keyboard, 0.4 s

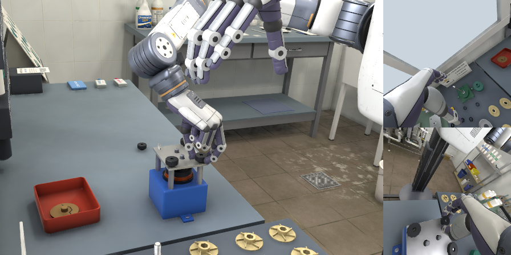R 42 367 751, 1 100 0, 95 -1 -30, 17, tips 12 31 124, 25 62 125, 6 64 126, -10 43 56, -22 42 51. L 64 114 476, 0 100 0, 92 0 39, 96, tips 15 12 123, 21 -106 124, 4 -106 125, -13 -107 122, -28 -104 102. Base. Camera 505, 2 38 92, 100 -6 0

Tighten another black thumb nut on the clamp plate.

R> d1 r10 q1 z18 thumb 2 -10 0 index -2 11 0 middle 0 8 0 ring 0 0 3 little 0 -1 3
